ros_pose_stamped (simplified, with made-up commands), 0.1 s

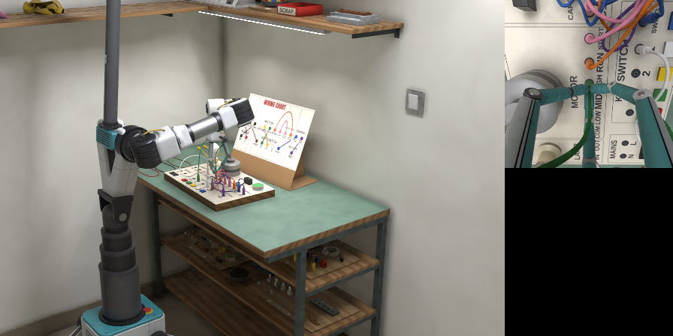R 537 71 893, 0 1 -100, -84 54 0, 2, tips 0 -7 200, 7 5 200, -5 4 200. Base. Camera -1061 -2292 1935, 57 75 -34, 79 -61 0
pose: {position: {x: 0.5373, y: 0.0709, z: 0.8930}, orientation: {x: -0.478, y: 0.879, z: 0.003, w: 0.002}}
gripper: {position: 0.0019}
thumb: {thumb_x: 0.0000, thumb_y: -0.0074, thumb_z: 0.1997}
index: {index_x: 0.0072, index_y: 0.0047, index_z: 0.1997}
middle: {middle_x: -0.0050, middle_y: 0.0035, middle_z: 0.1996}
base: {forward: 0.0000, left: 0.0000, turn_left: 0.000}

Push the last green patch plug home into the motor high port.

pose: {position: {x: 0.5368, y: 0.0684, z: 0.9016}, orientation: {x: -0.478, y: 0.878, z: 0.002, w: 0.001}}
gripper: {position: 0.0098}
thumb: {thumb_x: 0.0000, thumb_y: -0.0139, thumb_z: 0.1991}
index: {index_x: 0.0117, index_y: 0.0072, index_z: 0.1991}
middle: {middle_x: -0.0115, middle_y: 0.0066, middle_z: 0.1990}
base: {forward: 0.0002, left: 0.0000, turn_left: 0.000}
